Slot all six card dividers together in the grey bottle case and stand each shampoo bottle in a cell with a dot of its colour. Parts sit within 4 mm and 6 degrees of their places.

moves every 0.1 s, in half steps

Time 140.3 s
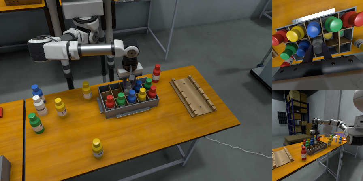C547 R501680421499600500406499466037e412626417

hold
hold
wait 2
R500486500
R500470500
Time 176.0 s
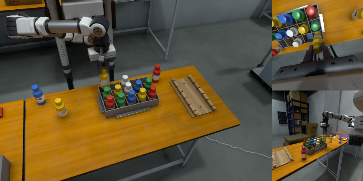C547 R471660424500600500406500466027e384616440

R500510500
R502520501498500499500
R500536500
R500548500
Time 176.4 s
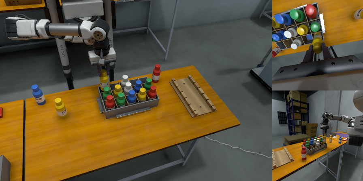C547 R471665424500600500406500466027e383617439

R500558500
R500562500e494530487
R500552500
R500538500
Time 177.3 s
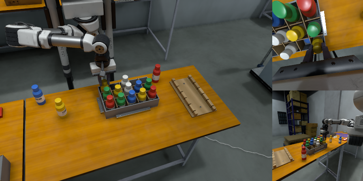C547 R471680424500600500406500465027e382624437

hold
hold
R500502500500500500513
hold
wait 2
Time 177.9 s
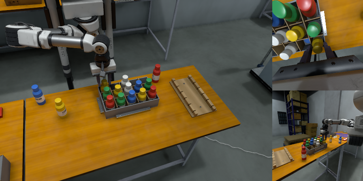C547 R471680424500600500406500465040e382624437

hold
hold
R500486500
R500470500
R494444500
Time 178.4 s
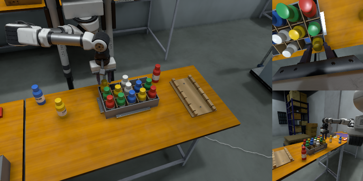C547 R471676424500600500406500466040e382623437

R485426500
R460430494
R432450489502500501508
R405478482
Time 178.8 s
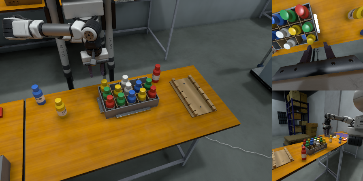C547 R461663423500600500406500465040e377621444

R391496480
R387506480e434534582
R387506480e444512596
R385506480e456492606
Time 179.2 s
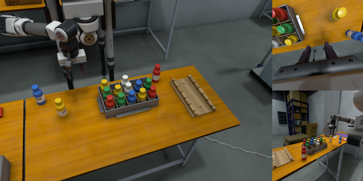C547 R438664418501600500406501465048e363627461

R385506480e464502593
R385506480e473502584
R387506480e479500577
R387506480e485502567
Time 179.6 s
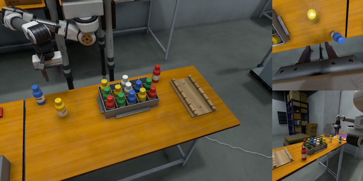C547 R417665415501600500406501465048e357627480

R388506481499500502500e493492561
R399508482e497492547
R416510486e497502530
R449518490
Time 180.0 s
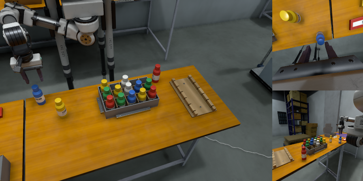C547 R394667411501600500406501465048e356627490

R477524495
R492516498
hold
hold
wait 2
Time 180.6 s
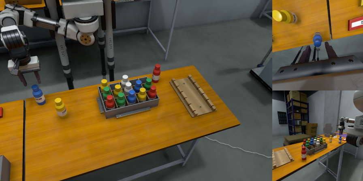C547 R392670410500600500406500465048e355629490

R501512503
R501526504
R501542504
R499548502
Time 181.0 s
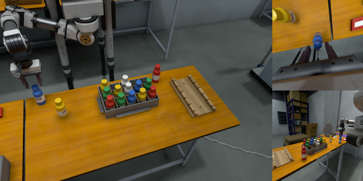C547 R393676411500600500406500465048e354631491

R500542500
R501528498
R500512500
hold
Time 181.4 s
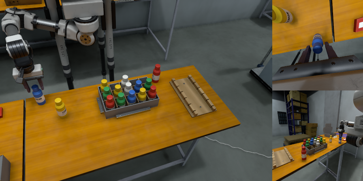C547 R393681411500600500406500465048e353635491

R500500500
R500500500500500500474
hold
hold
hold
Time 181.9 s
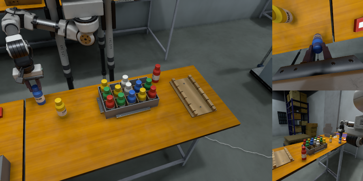C547 R393681411500600500406500465029e353635491

hold
hold
R500500500500500500494
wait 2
R502486501
R508472501
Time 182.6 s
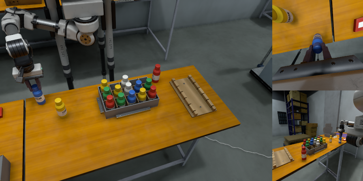C547 R393679411500600500406500465027e354634491

R532456506
R559448513
R585446517
R601452520
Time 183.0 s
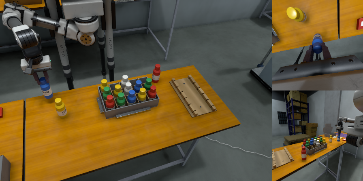C547 R406669414500600500406500465027e356627488

R607456520
R609458520
R609458520e524478432
R609458520e527486423
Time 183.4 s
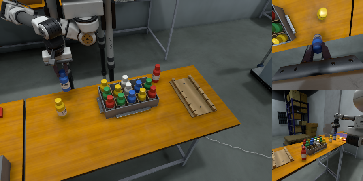C547 R426661418499600500406500466027e361619478

R609458520e532492412
R608456522e541492406
R608456522e550492403
R607458522e561488402
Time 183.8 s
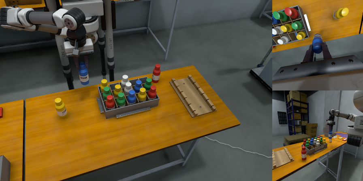C547 R451651422500600500406500466027e370617458

R607458522e571470418
R607458522e580456435
R605460521e584466435
R601470520e587488425
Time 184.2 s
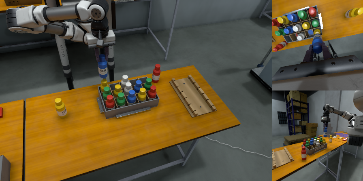C547 R473643427499600500406499466027e386610442

R582500514e571510430
R558534510e546516454
R530566505
R512580502
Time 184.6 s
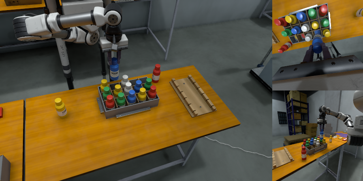C547 R484651429499600500406500466027e397612432

R503568499
R500544500
R500520500
hold
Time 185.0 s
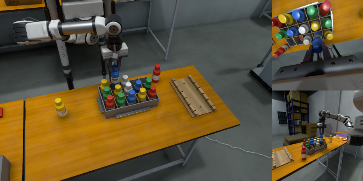C547 R484660429500600500406500466027e395616430

R498500499
hold
hold
hold
R500508500
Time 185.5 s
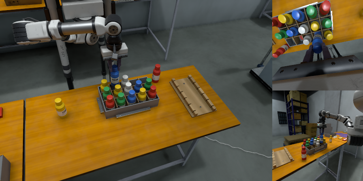C547 R484660429500600500406500466027e395616430

R500520500
R500536500
R500548500
R498558499
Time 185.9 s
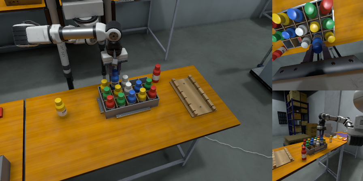C547 R484667429500600500406500466027e394618430

R499562502
R500552500
R500538500
R500526500
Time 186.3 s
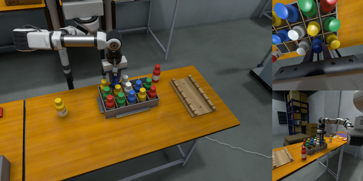C547 R484678429500600500406500466027e394622428

R499518502
R500508500
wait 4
R500500500
hold
hold
hold
R500500500500500500513
hold
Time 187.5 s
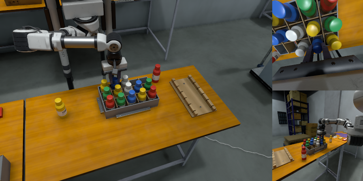C547 R484680429500600500406500465027e394623428

R500502500
hold
hold
hold
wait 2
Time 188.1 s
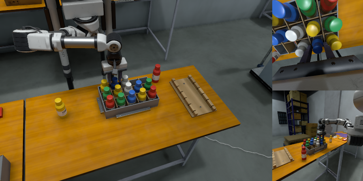C547 R484680429500600500406500465040e394623428

R500488500
R500474500
R497454497
R489440494
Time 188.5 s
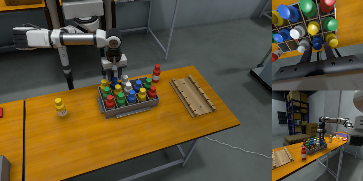C547 R484675429500600500406500465040e394621429

R472446483
R451462470500500500508
R428480456
R414492447
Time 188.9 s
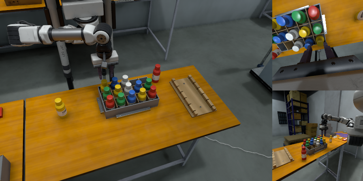C547 R472666421500600500406500466041e386622435

R409496443
R409496443
R409496443e453504554
R411496444e460496554
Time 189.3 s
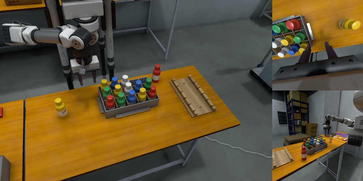C547 R453665410500600500406501466048e374627444

R409496443
R411498444e472500541
R411498444e480484544
R414496447
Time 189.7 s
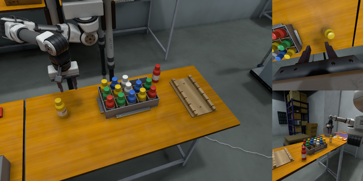C547 R434665398500600500406501466048e368626454

R428506456
R446520466
R471526480
R488524492
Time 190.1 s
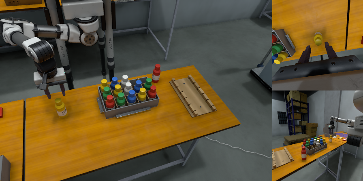C547 R424668392500600500406501465048e365629457

R498516499
hold
hold
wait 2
R500512500
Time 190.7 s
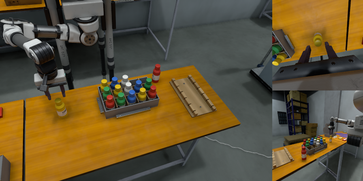C547 R424670392500600500406500465048e365630457

R497526501
R497542501
R500550500
R500542500
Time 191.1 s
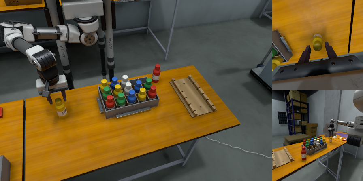C547 R424677392500600500406500466048e363634457

R500528500
R500514500
hold
hold
R500498500500500500474
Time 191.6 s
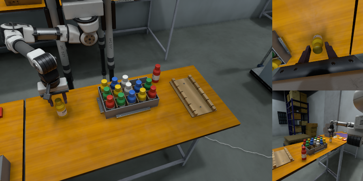C547 R424681392500600500406500465048e363636457

hold
R500500500
hold
hold
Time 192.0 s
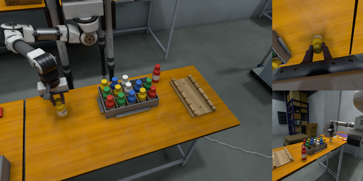C547 R424681392500600500406500465028e363636457

hold
hold
R500500500500500500494
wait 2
R500488500
R502470501
R507444504
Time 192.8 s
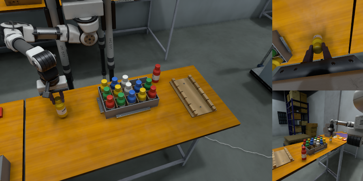C547 R424679392500600500406500466028e363634457

R515422507
R531408516
R547406523
R565418533
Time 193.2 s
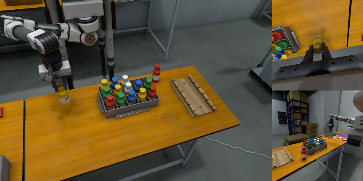C547 R432659396500600500406500466028e367625456

R578434540
R588454545
R595468549e538478460
R597476550e542492448
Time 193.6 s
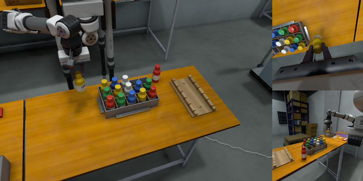C547 R450650406500600500406500466028e375616451

R597480550e547484452
R597480550
R599480551e560474456
R599482551e568486446
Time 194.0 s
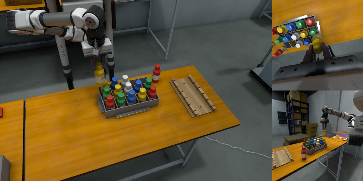C547 R471646416500600500406500466028e386611441

R599482551e576494440
R599480551e583492445
R599480551e590494447
R597480550e594492455
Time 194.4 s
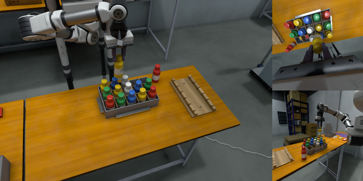C547 R492642427500600500406500466028e403610430

R597482550e602494457
R597490550e604496464
R597502550e606506465
R590528546e596520468
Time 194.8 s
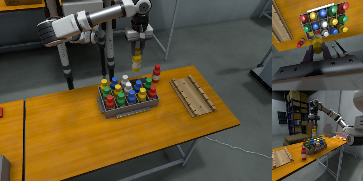C547 R510640436499600500406499466028e425609422

R578556540e578524474
R553576525
R529580514
R511564506
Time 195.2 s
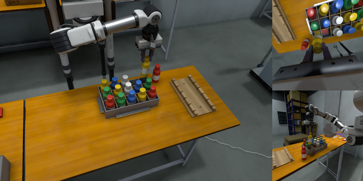C547 R522656442500600500406499466028e437614417

R504540501
R500518500
hold
hold
hold
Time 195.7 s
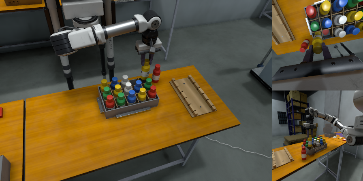C547 R522660442500600500406500466028e437616416

hold
R500510500
R500522500501500498500
R500536500
R498546499
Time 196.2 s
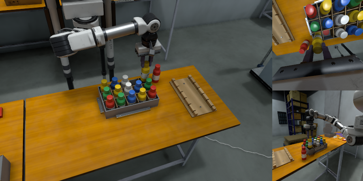C547 R522663442501600500406501466028e436617415

R498558499
R500564500
R500554500
R500540500
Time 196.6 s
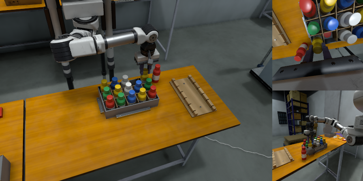C547 R522676442501600500406501466028e436622413

R500526500
R500518500
R500508500
hold
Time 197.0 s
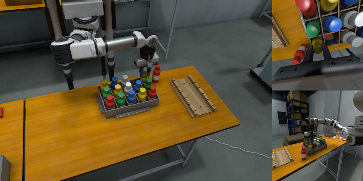C547 R522680442501600500406501466028e436624413

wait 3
R500502500500500500512
Re503506499
hold
hold
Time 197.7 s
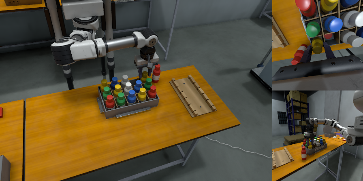C547 R522680442501600500406501466040e436624413

R500498500
hold
hold
hold
R500490500
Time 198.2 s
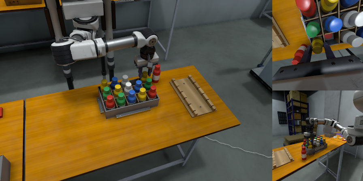C547 R522680442501600500406501466040e436624413

R500476500
R501454503
R506442508500500500508
R522446522e532484504
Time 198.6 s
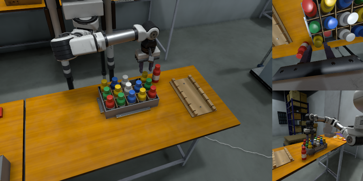C547 R523670443501600500406501466041e437620414

R539462536e562508497
R557482552e582510499
R565496561e589496510
R561502559
